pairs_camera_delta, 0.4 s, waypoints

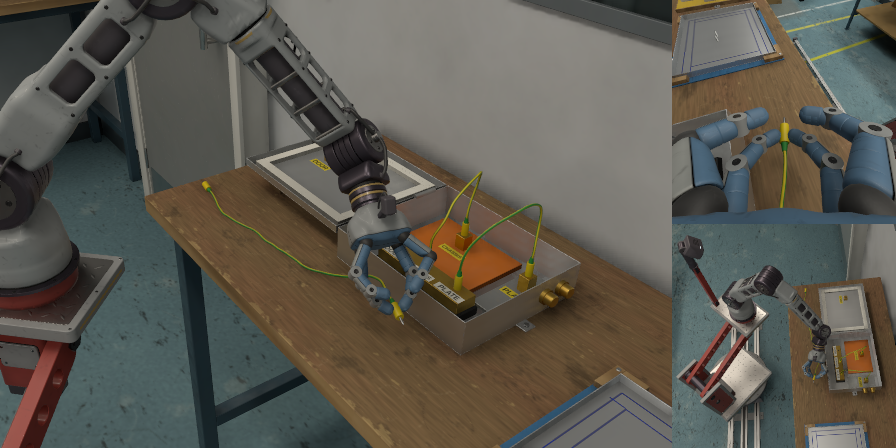R 92 112 1061, 25 92 -30, -95 17 -27, 30, tips 18 -23 130, 18 23 131, -18 11 147, -18 -11 147. Base. Camera 758, 2 -84 -54

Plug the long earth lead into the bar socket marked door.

position x=-7 y=-43 z=+4 rotation rx=+12.7 ry=+8.9 rz=+9.2 grip=+1 thumb thumb_x=+0 thumb_y=+0 thumb_z=+0 index index_x=+0 index_y=-1 index_z=+1 middle middle_x=+0 middle_y=-18 middle_z=-8 ring ring_x=+0 ring_y=+18 ring_z=-8 | base forward=+0 left=+0 turn_left=+0.0
